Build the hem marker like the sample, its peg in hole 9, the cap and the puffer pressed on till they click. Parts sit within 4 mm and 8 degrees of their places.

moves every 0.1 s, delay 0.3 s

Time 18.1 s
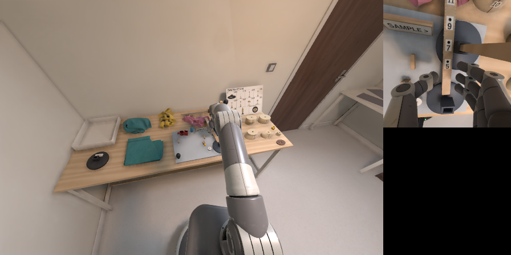C546 R556716440512599510595486528040t500467676i530531678m500530678r470531678e543599347

R500507501i500496500m500496500r500496500
Rt500506499m500498500
Rt500516495i500492498m500492498r500492498
Rt500519493i500490497m500490497r500491497
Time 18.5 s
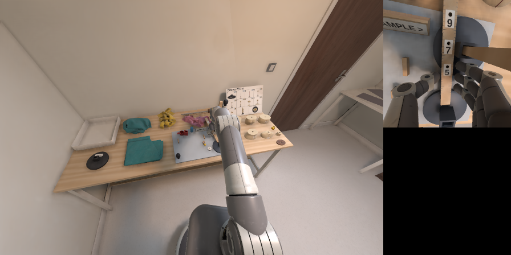C546 R557724441511599510595487528033t500471675i530527678m500527678r470527678e544606349

Rt500522491i500488496m500487496r500488496
Rt500522490i500486496m500487496r500487496
Rt500523490m500487496r500486496
Ri500486496
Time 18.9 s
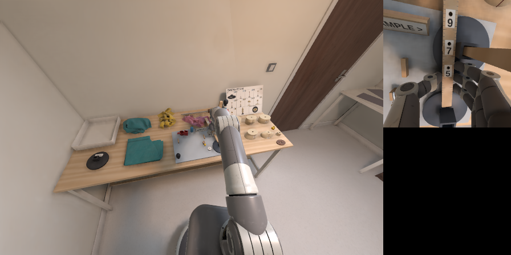C546 R557724441511599510595487528021t500478674i530523677m500523677r470523677e544606349

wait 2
R498495499
R495489498
R491479497502500500500e499478496
R489472494504500501500e498465491
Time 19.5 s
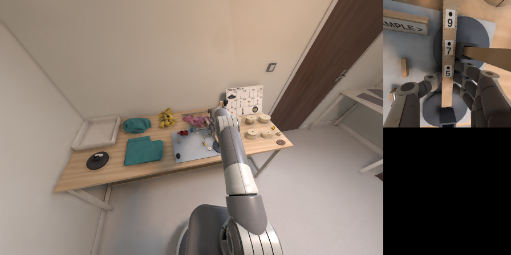C546 R557724441511599510595487528020t500479674i530522677m500522677r470522677e544605349

R493467492508501502500
R496466489512501504500
R499465487515501505500
R503463486517501505500
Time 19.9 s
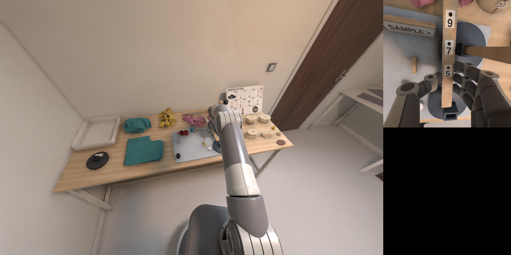C546 R554716439510599513595486528020t500479674i530522678m500522677r470522677e544596346

R503463485519501506500
R504463484522501507500
R505465483523501507500
R506471483523501506500
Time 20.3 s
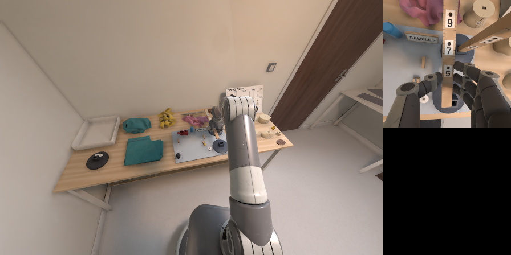C546 R553700435504594535596487523020t500479674i530522678m500522677r470522677e547571335

R506479484522501506500
R507487485522500506500e542498486
R508494485522500506500e540509495
R507501485521500506500e547521502
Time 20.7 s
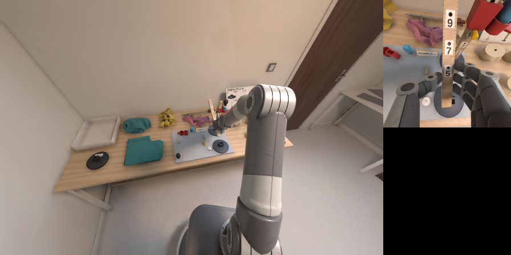C546 R555683427496574567598490517020t500479674i530522678m500522677r470522677e566554319

R509508486521501506500e556535507
R510512487521501506500e560548510
R511516487521500505500e556558511
R511520487521500505500e545564514
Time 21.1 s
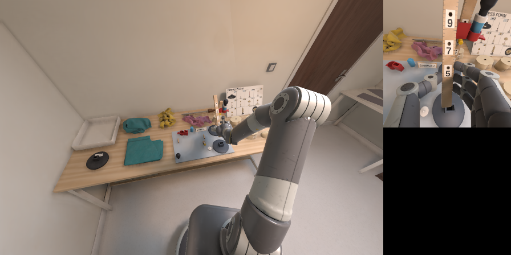C546 R558680422492552585599493514020t500479674i530522678m500522677r470522677e579557318

R511522487521501505500e534568515
R510522487520501505500e531571510
R509522488518500505500
R507517491514500503500
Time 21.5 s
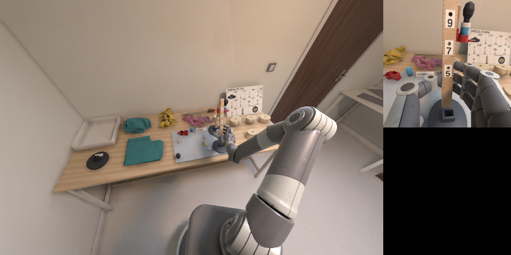C546 R563685416490523597599497510020t500479674i530522678m500522677r470522677e601579323

R504511494509500502500e519538493
R501505498
R501502499
hold
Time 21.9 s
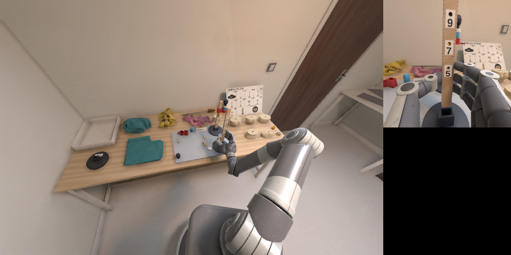C546 R567693411491495599600501509020t500479674i530522677m500522677r470522677e614609324

hold
hold
R500502500501500500500
R499505499501499500500
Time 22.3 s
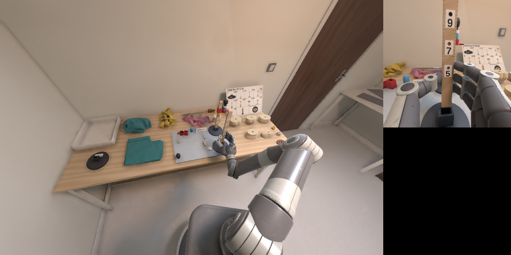C546 R567694410491493599600502509020t500479674i530522677m500522677r470522677e615611323

R499507499
R500508499500499501500
R500510499i500486495m500488497
R500511500
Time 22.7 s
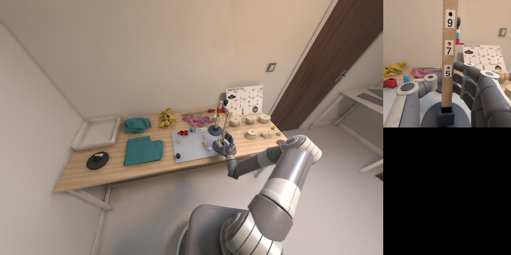C546 R567696410490492599599502510020t500479674i530522677m500522677r470522677e616613323

R500513500
R500515500
R499516500
R500515500
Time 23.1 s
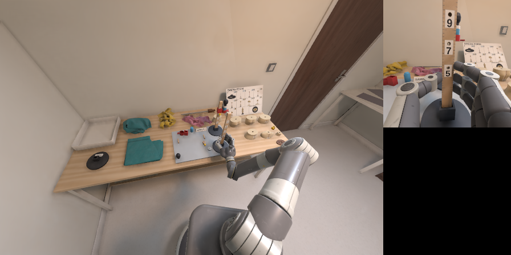C546 R567700410489492599599503511020t500479674i530522677m500522677r470522677e616617324

R500511501
R499507501
R499503500
R500502500
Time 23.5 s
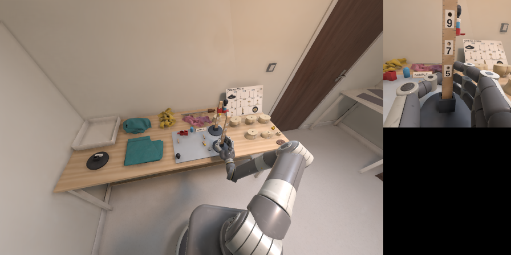C546 R567707410490492599599502511020t500479674i530522677m500522677r470522677e616623324

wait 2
Rt500512496i500493498m500494498r500493498
Rt500501500i500499500m500499500r500499500
Rt500499500i500502500m500501500r500501500
Rt500498500i500503500m500503500r500503500
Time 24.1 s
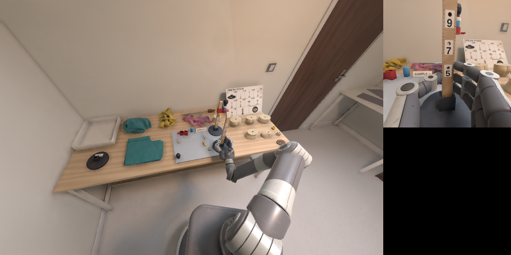C546 R567707410489492599599502511020t500479674i530522678m500522677r470522677e615625325

Rt500498500
Rm500502500
Rr500501500
R500500500t500497500i500502500
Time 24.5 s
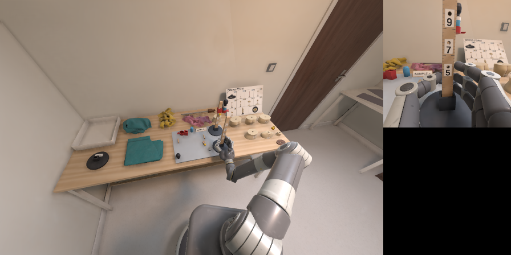C546 R567708410489492599599503511026t500476675i530525678m500525677r470525677e615625324

R500500496t500496500m500501500
R501501489t500496501i500502500r500501501
R502499482e505499495
R503495477
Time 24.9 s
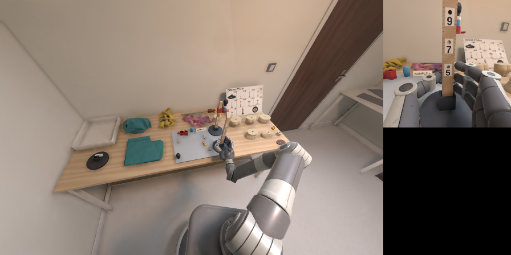C546 R567708409489492599599503511029t500473675i530526678m500526678r470526677e616625324

R503487475m500501500
R503476476
R502471480
R501475485
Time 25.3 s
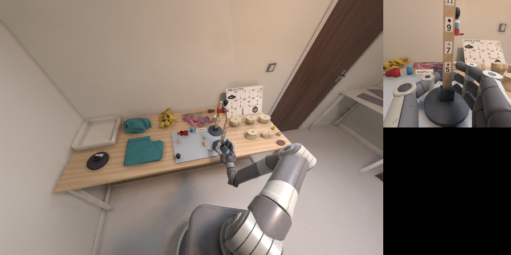C546 R568707401490493599599503511032t500471676i530527678m500526678r470527678e618625322

R501484491e502486495
hold
R500499500
hold
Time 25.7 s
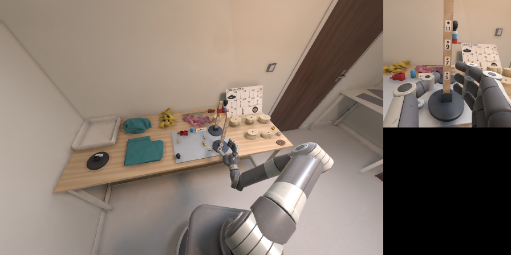C546 R569696393490493599599503511033t500471676i530527678m500527678r470527678e623615316

R500500500
Rt500499500
Rt500493503i500510503m500506503r500511503
Rt500475507i500532506m500525506r500531506
Rt500456505i500564498m500546504r500564498
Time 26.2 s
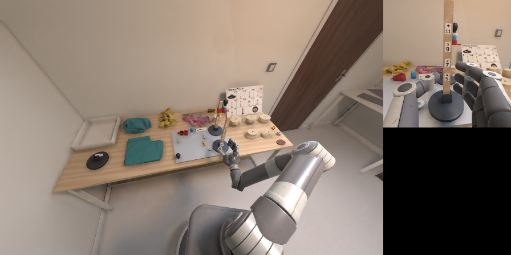C546 R569694392489492599599503511033t500471676i530527678m500527678r470527678e623613316

Rt500445498i500576483m500553498r500575483
Rt500458494i500557480m500540494r500556480
Rr500529485
Rt500487495i500516489r500516489
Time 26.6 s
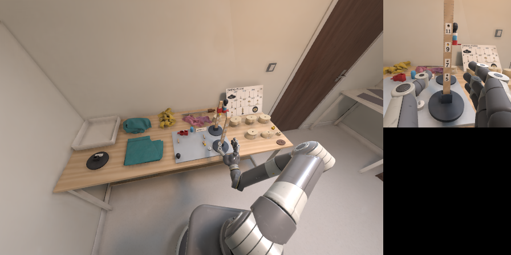C546 R569695392489492599599503511113t500433683i530586679m500569683r470586680e623613316

Rt500494498i500512491r500511492
Rt500499499m500498500r500509492
R498500499497500499500t500510500m500489500
R496500497493500499500t500512500m500488500
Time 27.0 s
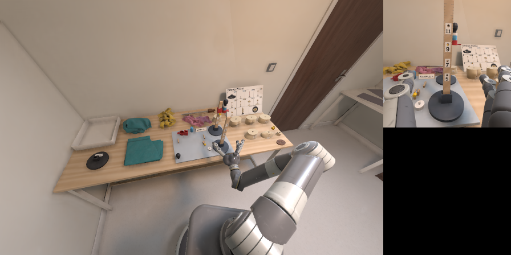C546 R569695392489492599599503511152t500409677i530619662m500590678r470617663e623613316

R493500493486499498500t500511499m500489499r500502499
R490501490480498496500t500508499m500489499
R487501489477497495500t500507500m500488500
R486501488476497495500t500506500m500488500e456430506
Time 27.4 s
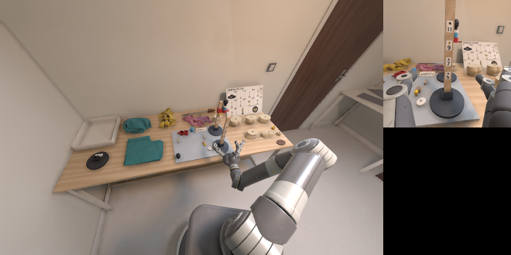C546 R568695391489500599599502511137t500418677i530623658m500579678r470624657e622609316

R487501488476496495500t500507499m500487500
R487501489476494495500t500507499m500488500
R487502489477493494500t500508499m500488500
R487502489478492493500t500509500m500488500
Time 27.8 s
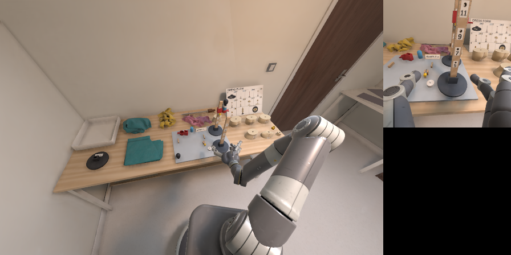C546 R562696385485539591599499516112t500427676i530623658m500563678r470625657e603576319

R487502489478491493500t500509500m500488500
R487502490479490493500t500510500m500488500
R487503491480488492500t500510500m500488500
R487503493481487491500t500510500m500488500
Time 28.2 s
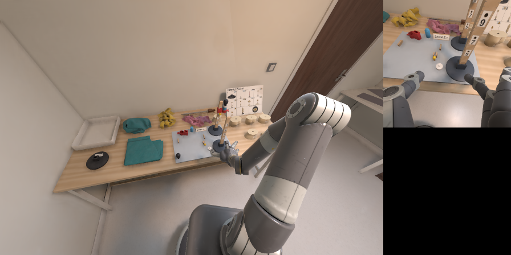C546 R557698381481564574596497527092t500435676i530623658m500550678r470625657e588559315

R488503495483486491500t500510500m500489500
R489504496484485490500t500512500m500495500
R490504498485484490500t500512500m500496500
R489504500486483490500t500512500
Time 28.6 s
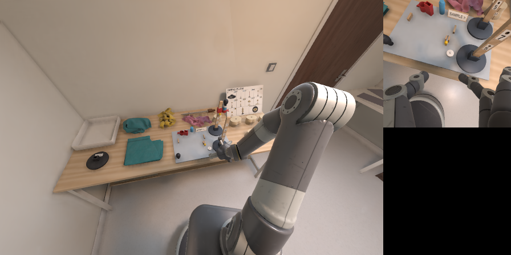C546 R551700376480585549589495545067t500446676i530623658m500536678r470625657e576549309

R490504501488482489500t500512500m500499500
R490504503489481489500t500501500m500497500
R489504504491479489500t500508498i500499501m500485496r500497502
R491505505492478489500t500505500i500502498m500501500r500499500
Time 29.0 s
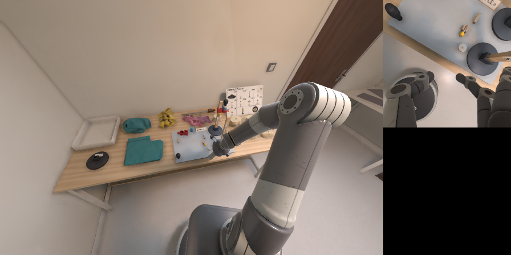C546 R546701375485595526574493567049t500459676i530623658m500531678r470625657e576550310

R491505508493477489500t500504500i500502498m500504501r500501499
R491505509495476488500t500503501
R492504511497475488500e483510516
R493504512498474489500t500501500i500503497e485510514
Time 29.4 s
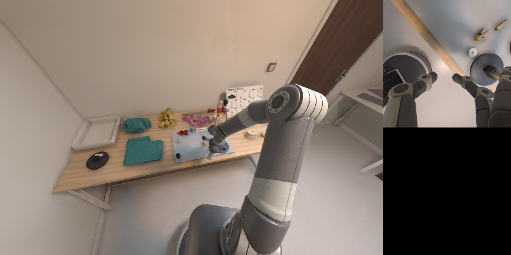C546 R542703377496599510546493588036t500466675i530623659m500525677r470623658e572554317

R494505514499473490500
R494505515500472491500
R495504516501471491500
R496504518502470492500
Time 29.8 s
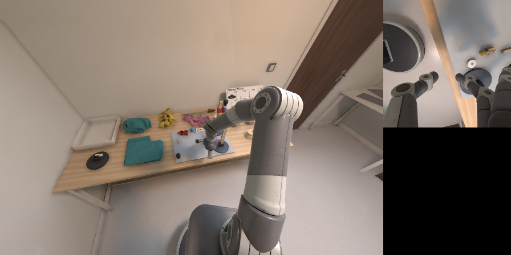C546 R539706382510599506507493600039t500467676i530623659m500530678r470625656e566559324

R496504520503468494500
R497505521504467494500
R497505520504466495500
R497504520504465497500e507505503
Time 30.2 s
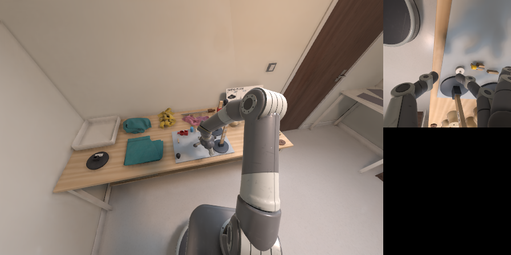C546 R537708390517597515460493592040t500467676i530622659m500530678r470625656e559562328

R499504521504464498500e515506502
R500504521503463498500
R499504520503465499500
R498503518502467500500
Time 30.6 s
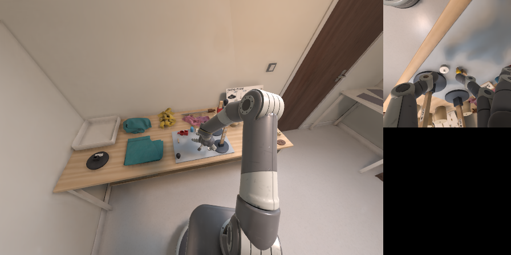C546 R535710401510595530414493551040t500467676i530622659m500530678r470625656e561565330

R499503516501469500500e540519502
R501503515501472501500e543524502
R501502513501478501500e535521500
R500501508501485501500
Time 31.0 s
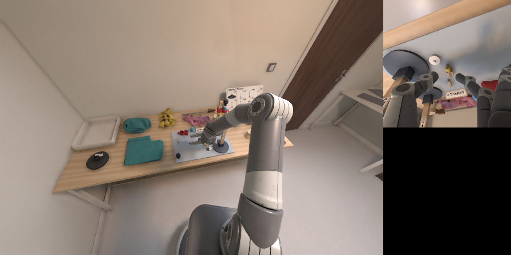C546 R534711408497594534400494507040t500467676i530622659m500530678r470625656e569569331

R499500504501492500500
R500500502501497500500
hold
hold
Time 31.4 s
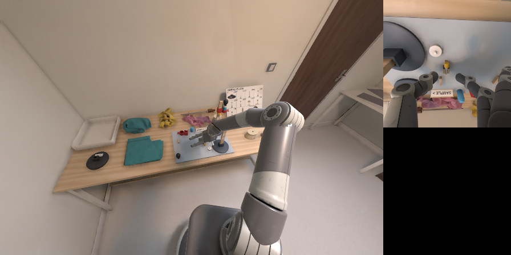C546 R534712412486594532403493478040t500467676i530622659m500530678r470625656e584578332

hold
hold
R500508499499501500500t500505500i500502498m500495500
R500517499
R499522500499501500500m500495500
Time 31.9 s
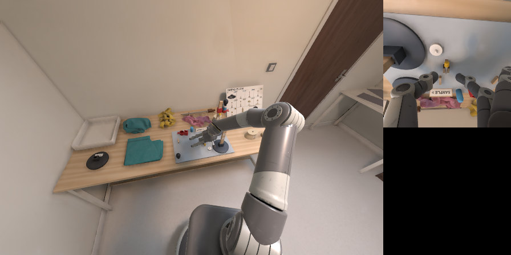C546 R534712413486593532403493476040t500467676i530622659m500530678r470625656e584579332

R499521500m500497499r500499501
R499517499500501500500t500507498i500501499m500488496r500495504
R500513499t500504500i500503497m500495500r500499500
R500507500t500504500r500501499
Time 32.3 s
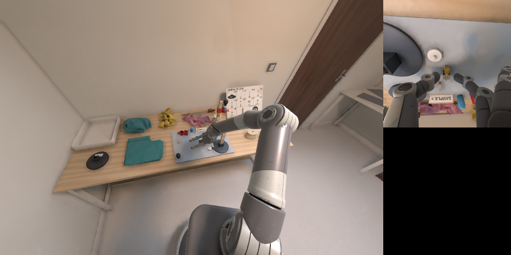C546 R534720413486594531403493478030t500472676i530621660m500525678r470625657e583583335

Rt500503501
Rt500504499i500503497m500493498r500500501
Rt500510497i500499501m500483494r500493506
Rt500504501i500505496m500496501r500500501
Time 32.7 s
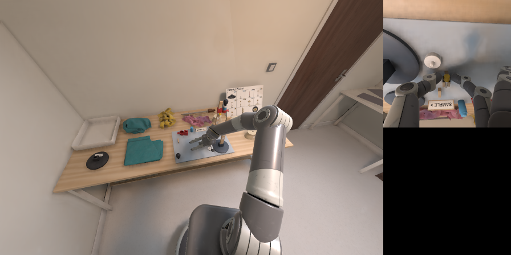C546 R533725412486594531403493478020t500476675i530620661m500520678r470625657e581586337

Rt500498501m500503502
Rt500505498i500503497m500493497r500501500
Rt500512495i500497502m500480490r500493506
Rt500516493i500493506m500475488
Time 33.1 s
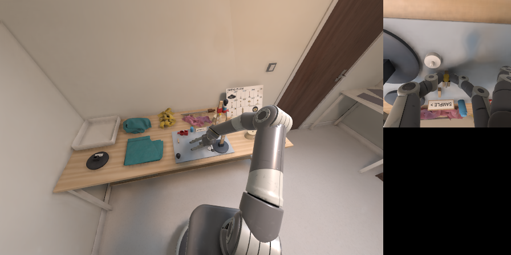C546 R533725412486594531403493478011t500480675i530621661m500515677r470621660e581586337

Ri500493506m500477489r500492506
Rt500516493i500495504m500476489r500492506
Ri500495503r500492505
Ri500496503r500492505
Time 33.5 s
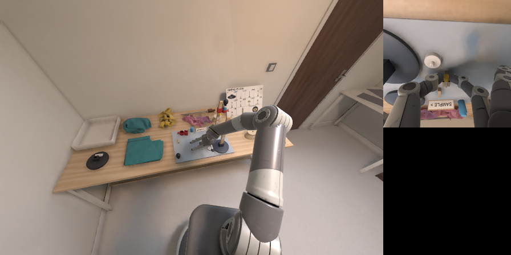C546 R533725412486594531403493478008t500481675i530615666m500513676r470617664e581586337

Rr500492505
Rr500492505
Ri500501499r500492504e507504499
Re513508498
